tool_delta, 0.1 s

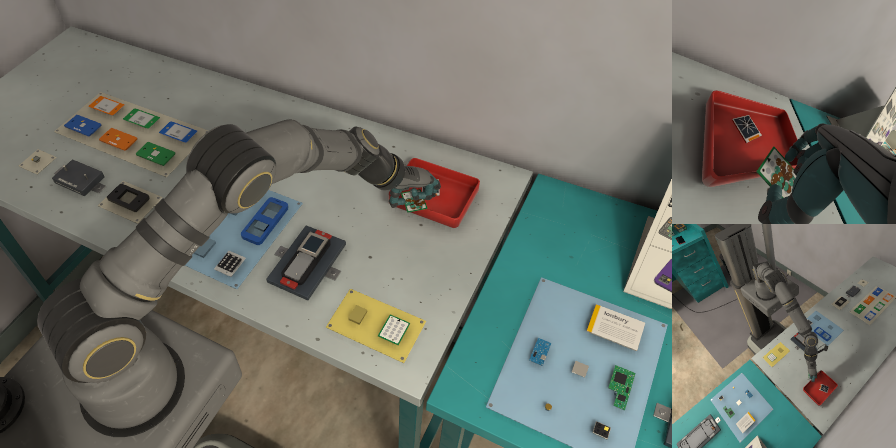R 88 912 805, 2 100 5, 98 -3 22, 21, tips 13 16 90, 14 62 92, 5 37 58. Base. Camera 962, -5 77 64, 100 7 0

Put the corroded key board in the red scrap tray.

R517559508499502482485t500502499i501495498m500500500 B500500500
